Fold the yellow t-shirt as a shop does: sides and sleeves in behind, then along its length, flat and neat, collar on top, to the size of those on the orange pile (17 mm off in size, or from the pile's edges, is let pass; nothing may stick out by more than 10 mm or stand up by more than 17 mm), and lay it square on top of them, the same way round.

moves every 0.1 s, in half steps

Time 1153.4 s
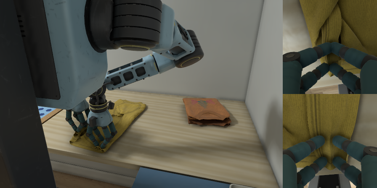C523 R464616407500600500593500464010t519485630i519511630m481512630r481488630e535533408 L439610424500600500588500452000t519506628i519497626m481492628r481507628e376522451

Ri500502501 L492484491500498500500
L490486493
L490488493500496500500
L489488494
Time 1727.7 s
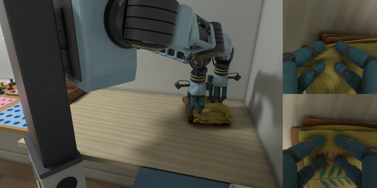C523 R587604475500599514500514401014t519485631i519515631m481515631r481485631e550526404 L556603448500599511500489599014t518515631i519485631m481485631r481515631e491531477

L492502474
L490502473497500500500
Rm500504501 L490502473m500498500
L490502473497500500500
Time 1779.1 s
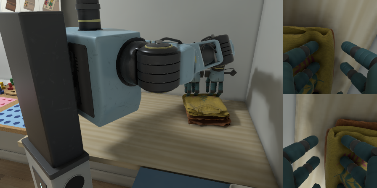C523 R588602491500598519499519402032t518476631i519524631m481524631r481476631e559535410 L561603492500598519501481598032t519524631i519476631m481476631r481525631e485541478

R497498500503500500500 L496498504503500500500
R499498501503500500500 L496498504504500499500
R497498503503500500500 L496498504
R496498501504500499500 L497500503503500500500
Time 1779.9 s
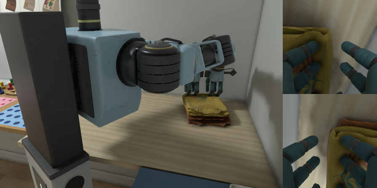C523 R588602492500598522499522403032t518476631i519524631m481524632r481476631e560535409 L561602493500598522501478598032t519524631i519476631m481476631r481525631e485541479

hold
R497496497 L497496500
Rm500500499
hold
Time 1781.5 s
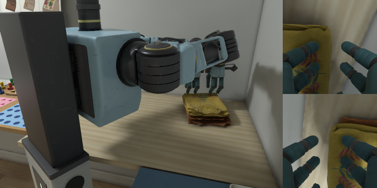C523 R588596491500597523499523403032t518476631i519524631m481524631r481476631e562532407 L561597493500598522502478598032t519524631i519476631m481476631r481525631e484538480

R496466484497500500500 L496468484
R496468476 L496470479497500500500
R497472472496500501500 L496472473
R496476467496500501500 L496476467494500500500
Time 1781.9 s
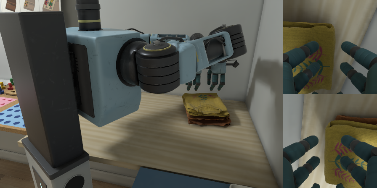C523 R588591488500598521499521402032t518476631i519524631m481524631r481476631e564528404 L561591489500598521502479598032t519524631i519476631m481476631r481525631e484536480

R496480465494500500500 L496480465
R496484462494500500500 L496486465494500500500
R495490463494500500500 L495490466494500500500
R497494469494500500500 L496494470494500500500
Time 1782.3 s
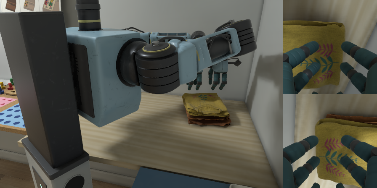C523 R588588482500598518499518402032t518476631i519524631m481524631r481476631e568524398 L561589483500598518502482598032t519524631i519476631m481476631r481525631e484535480

R497498477 L496496476
R497498486 L496498487497500500500
hold
hold
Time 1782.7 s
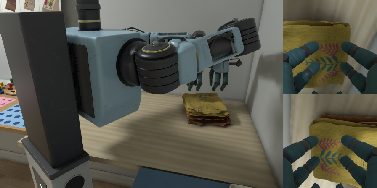C523 R588588479500599517499517401032t518476631i519524631m481524631r481476631e569523396 L561589481500599516502484599032t519524631i519476631m481476631r481525631e484535480

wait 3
R497498500
R499498501
hold
hold
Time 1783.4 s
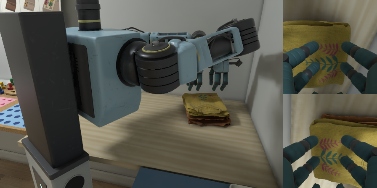C523 R588588480500599517499517401032t518476631i519524631m481524631r481476631e569523396 L561589481500599516502484599032t519524631i519476631m481476631r481525631e484535480

hold
R496500493 L496498493
R496500487497500500500 L496500487499500499500
R496498482 L496500482
R496498479497502500500 L496500479497500500500
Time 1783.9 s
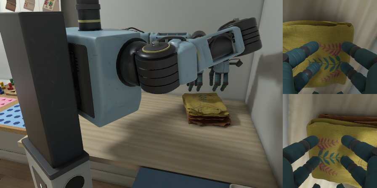C523 R588588478500599516499516401032t518476631i519524631m481524631r481476631e570523395 L561589479500599516502484599032t519524631i519476631m481476631r481525631e484535480

R496498473497502500500 L495498474497500500500
R497500469 L493498470496500501500
R496500465496500501500 L493498465494500500500
R495500460494500500500 L493500462494500500500
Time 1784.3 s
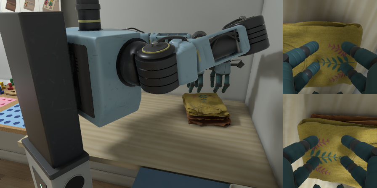C523 R588589472500599514498514401032t518476631i519524631m481524631r481476631e572522391 L560589474500599513502487599032t519524631i519476631m481476631r481525631e484535480

R495498458494500500500 L493500459494502500500
R495500455494500500500 L493500456494502500500
R496500456494502500500 L493500456
R498500458494502500500 L493500459494500500500
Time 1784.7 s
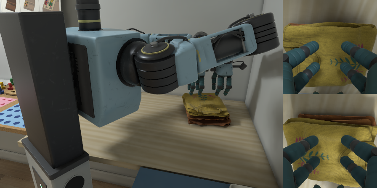C523 R587589465500599511498511401032t518476631i519524631m481524631r481476631e574520385 L559589466500599511503489599032t519524631i519476631m481476631r481525631e485536479

R496498462494500500500e506488477 L493500462
R495498463494500500500 L493498467494500500500
R495498469 L493498470
R496500473496500501500 L495498474
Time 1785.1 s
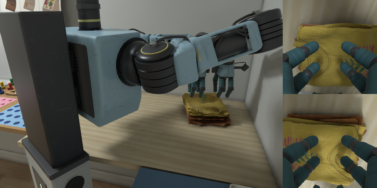C523 R587589459500600509498509400032t518476631i519524631m481524631r481476631e575518380 L559589460500600508502492600032t519524631i519476631m481476631r481525631e485536478

R497500477 L495500477497502500500
R497500483497500500500 L496500482
R497498489
L496498496499500499500
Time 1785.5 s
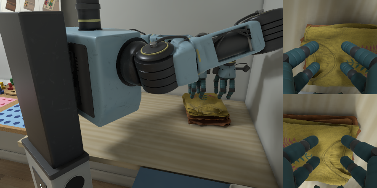C523 R587589456500600507497507400032t518476631i519524631m481524631r481476631e576518378 L558589457500600507503493600032t519524631i519476631m481476631r481525631e486537477

hold
hold
hold
L492500500
L487500501500498500500
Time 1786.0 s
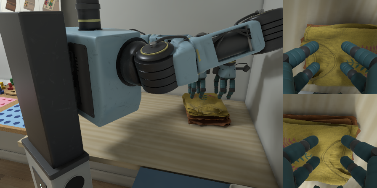C523 R587589456500600507497507400032t518476631i519524631m481524631r481476631e576518378 L558589457500600507503493600032t519524631i519476631m481476631r481525631e485537478

L480500503
L479500504497498500500
L476500504497498500500
L474500505497498500500
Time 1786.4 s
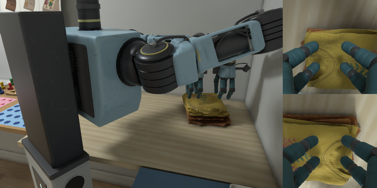C523 R587589456500600507497507400032t518476631i519524631m481524631r481476631e576518378 L556589458500600506502494600032t519524631i519476631m481476631r481525631e483537481

L472502505497496500500
L470504507
L469506505497496500500
L469506508497496500500
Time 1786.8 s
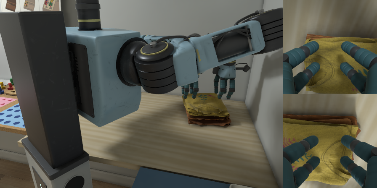C523 R587589456500600507497507400032t518476631i519524631m481524631r481476631e576518378 L551590459500600505500495600032t519524631i519476631m481476631r481525631e480538486

L466508508496496501500
L466514508496496501500
L465520510496494501500
L466528511497494500500
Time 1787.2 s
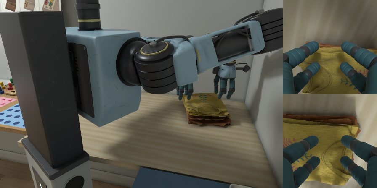C523 R587589456500600507497507400032t518476631i519524631m481524631r481476631e576518378 L545592461500600502497498600031t519524631i519476631m481476631r481525631e475540490

L470532510497494500500
L476534507497494500500
L484534504
L491532503497498500500
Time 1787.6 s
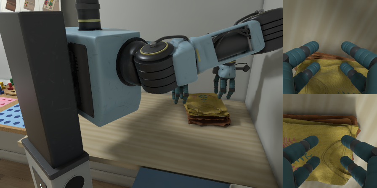C523 R587589456500600507497507400032t518476631i519524631m481524631r481476631e576518378 L541598462500600501494499600031t519524631i519476631m481476631r481525631e472544493

L494530503
L496528501
L497526500
L497524500
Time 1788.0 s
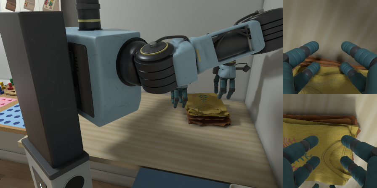C523 R587589456500600507497507400032t518476631i519524631m481524631r481476631e576518378 L541603462500600500494500600031t519524631i519476631m481476631r481525631e471546493

L497522500
L497520500
L497516500
L497514500
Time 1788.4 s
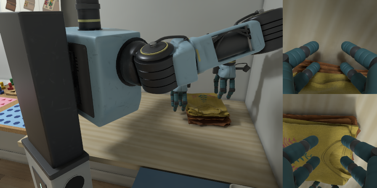C523 R587589456500600507497507400032t518476631i519524631m481524631r481476631e576518378 L541607462500600500494500600031t519524631i519476631m481476631r481525631e471548493

hold
hold
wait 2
L500498500
L503494500
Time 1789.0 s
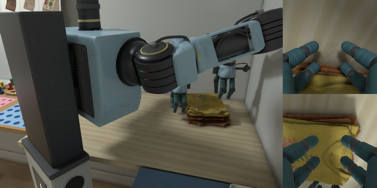C523 R587589456500600507497507400032t518476631i519524631m481524631r481476631e576518378 L541608462500600500494500600031t519524631i519476631m481476631r481525631e471548493

L504494499
L504494499500498500500
L506496500
L506496500
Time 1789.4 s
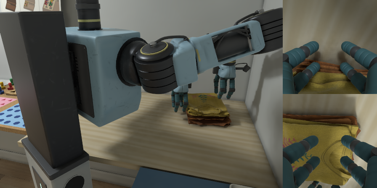C523 R587589456500600507497507400032t518476631i519524631m481524631r481476631e576518378 L542608462500600500493500600031t519524631i519476631m481476631r481525631e472548492

L507496499500498500500
L506498497
L506498500500496500500
L504498501
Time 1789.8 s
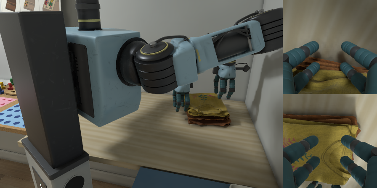C523 R587589456500600507497507400032t518476631i519524631m481524631r481476631e576518378 L544607462499600500492500600031t519524631i519476631m481476631r481525631e473548491

L503498500500496500500
L503498500m500499501
hold
hold
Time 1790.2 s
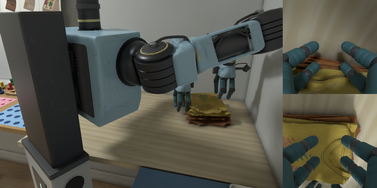C523 R587589456500600507497507400032t518476631i519524631m481524631r481476631e576518378 L545607462499600500490500600031t519524631i519476631m481476631r481524631e474548490

L499500499
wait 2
L499496499
L497494500
L497492500
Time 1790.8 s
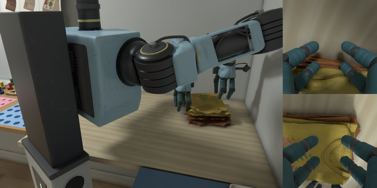C523 R587589456500600507497507400032t518476631i519524631m481524631r481476631e576518378 L545607462499600500490500600031t519524631i519476631m481476631r481525631e474547490

L497492500
L500494500
L501494499
L503496500
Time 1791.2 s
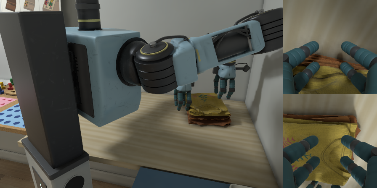C523 R587589456500600507497507400032t518476631i519524631m481524631r481476631e576518378 L545606462499600500490500600031t519524631i519476631m481476631r481525631e474547490

L503498500501498499500
L504500499
L504500499
L503498500500498500500
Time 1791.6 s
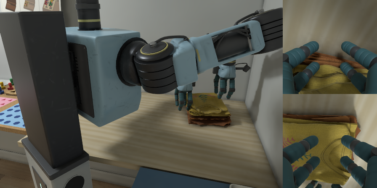C523 R587589456500600507497507400032t518476631i519524631m481524631r481476631e576518378 L546606462500600500489500599031t519524631i519476631m481476631r481524631e475547490

L503498500
hold
hold
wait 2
L494500500
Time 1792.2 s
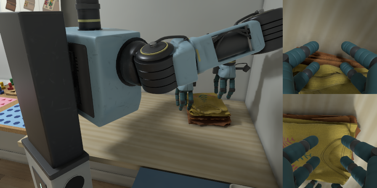C523 R587589456500600507497507400032t518476631i519524631m481524631r481476631e576518378 L547606462499600500489500599031t519524631i519476631m481476631r481524631e476547489

L492500500
L489500500
L487502501499502499500
L486502500
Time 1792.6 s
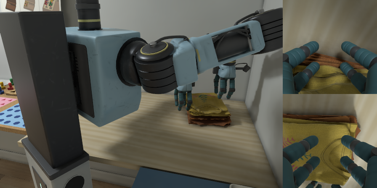C523 R587589456500600507497507400032t518476631i519524631m481524631r481476631e576518378 L546606462500600500489500599031t519524631i519476631m481476631r481524631e475547490

L486502500500504500500
L484500498500504500500
L483500500500506500500
L483498500500506500500
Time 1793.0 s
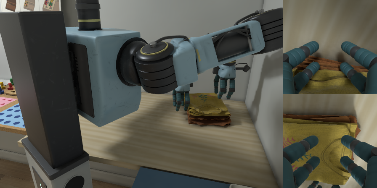C523 R587589456500600507497507400032t518476631i519524631m481524631r481476631e576518378 L543606462500600500492500600031t519524631i519476631m481476631r481524631e473547492

L484494501500506500500
L486488500500506500500
L487480501500506500500
L490472501500506500500
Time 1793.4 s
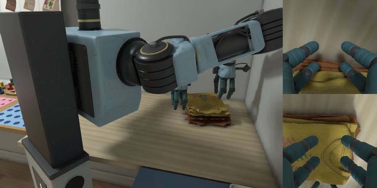C523 R587589456500600507497507400032t518476631i519524631m481524631r481476631e576518378 L541605462500600500495500600031t519524631i519476631m481476631r481524631e471547493

L494462500500506500500
L501454499500506500500
L510448499500506500500
L516448499500506500500
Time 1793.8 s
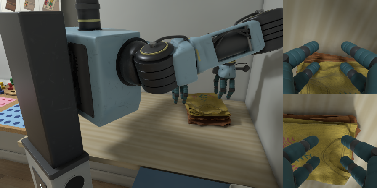C523 R587589456500600507497507400032t518476631i519524631m481524631r481476631e576518378 L542597462500600500499500600031t519524631i519476631m481476631r481524631e472543494

L524452499500506500500
L533458499500506500500
L537470498
L535478499
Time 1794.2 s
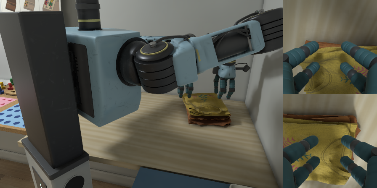C523 R587589456500600507497507400032t518476631i519524631m481524631r481476631e576518378 L547590462499600500502500600031t519524631i519476631m481476631r481524631e476540490

L530488499500502500500
L521494499
L511498500
hold
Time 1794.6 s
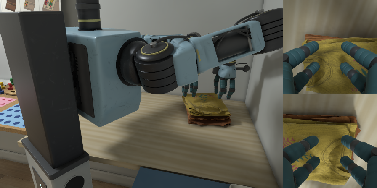C523 R587589456500600507497507400032t518476631i519524631m481524631r481476631e576518378 L552589462499600499503501600031t519524631i519476631m481476631r481524631e479538486

hold
hold
R496502501499500501500 L499500499
R496504501497500500500 L503504497
R496508504 L506506497
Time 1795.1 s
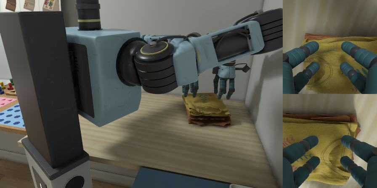C523 R587589456500600506497506400032t518476631i519524631m481524631r481476631e576518378 L553590462499600500503500600031t519524631i519476631m481476631r481524631e480538486

R496508504497500500500 L507508499
R494512506497500500500 L509508497
R494512506494500500500 L510510496
R494516506494500500500 L510514496
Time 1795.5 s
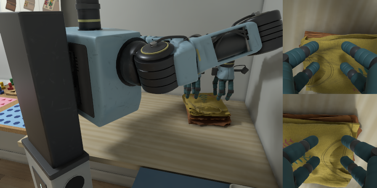C523 R586592457500600504497504400032t518476631i519524631m481524631r481476631e575519380 L555591461499600500503500600031t519524631i519476631m481476631r481524631e481539484

R496518507494500500500 L510516496
R494520506494500500500 L509520494
R494520506 L507520496
R493522504496500499500 L506522497
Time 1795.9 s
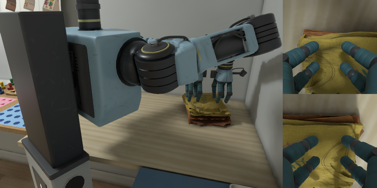C523 R586595458499600501497501400032t518476631i519524631m481524631r481476631e575521384 L556594461499600500503500600031t519524631i519476631m481476631r481524631e483540481

R496522504 L504522499
R497522503 L503522497
R497522503 L501522499
R496518501 L499522499
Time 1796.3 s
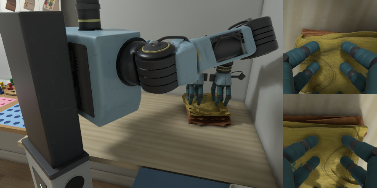C523 R586599459500600500497500400032t518476631i519524631m481524631r481476631e574523386 L558599460499600499503501600031t519524631i519476631m481476631r481524631e484542480

R496516501 L499520499
R497514500 L497516500
R497512500 L499512499
R497510500 L497510500
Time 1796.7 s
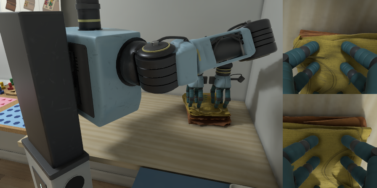C523 R586602459500600500497500400032t518476631i519524631m481524631r481476631e574524387 L558602460499600500503500600031t519524631i519476631m481476631r481524631e484543479

R497508500 L497508500
L497506500
hold
R497500497 L497500497
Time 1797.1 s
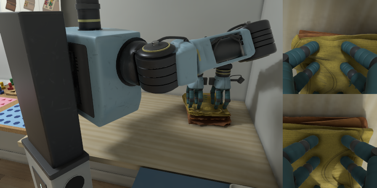C523 R586603459500600500497500400032t518476631i519524631m481524631r481476631e574525387 L558603460499600500503500600031t519524631i519477631m481476631r481524631e484544479

R497498494 L497500494i500499501
R497498491
R497498491 L496500493
R497500491 L496498493
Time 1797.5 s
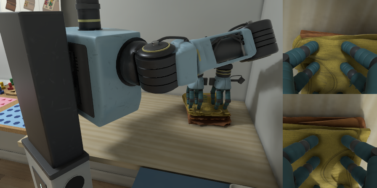C523 R586603458500600500497500400032t518476631i519524631m481524631r481476631e575524386 L558603459499600500503500600032t519524631i519476631m481476631r481524631e484544479

R496500493 L496498493
R497498491 L497498494
R497498491 L497498494
L497500494
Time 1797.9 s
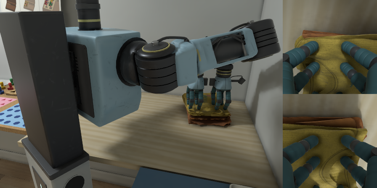C523 R586603457500600500497500400032t518476631i519524631m481524631r481476631e575524384 L558603458499600500503500600032t519524631i519476631m481476631r481524631e484544479

R497498494 L497500494
hold
R497498497 L497498497
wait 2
Li500500499
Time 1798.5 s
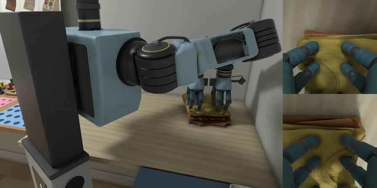C523 R586603456500600500497500400032t518476631i519524631m481524631r481476631e575524384 L558603458499600500503500600031t519524631i519477631m481476631r481524631e484544478

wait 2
Li500499500
R496500499
R496502499
L497500500
R499502499
R499502499 L496502499
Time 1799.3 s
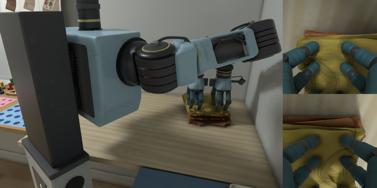C523 R585603456500600500497500400032t518476631i519524631m481524631r481476631e575524384 L558603458499600500503500600032t519524631i519476630m481476631r481524631e484544478

L496500499
R497500497 L496500499
R497500494
L497498497i500499501
